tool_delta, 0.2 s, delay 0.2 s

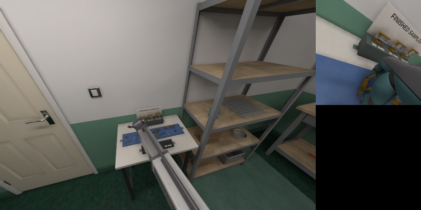R -144 753 692, -1 100 -6, 17 6 98, 18, tips 15 23 122, 15 77 123, 6 35 83, -9 31 75, -17 31 67. Base. Camera 783, 0 53 84, 100 0 0

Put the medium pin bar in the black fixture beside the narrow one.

R500499490500500500485t500504499i500496500m500499497r500499496l501500498
